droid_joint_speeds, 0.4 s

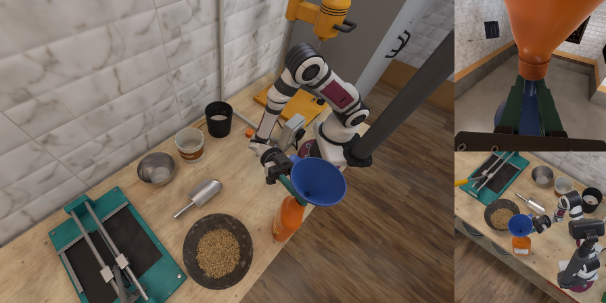R joints -15 44 128 33 136 136, 197 291 278, -37 89 28, -92 -38 0, 17. Camera 398 493 749, -1 -58 -81, -100 0 2

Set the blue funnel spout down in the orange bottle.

[0.00, 0.08, -0.02, -0.02, 0.01, -0.07, 0.49]
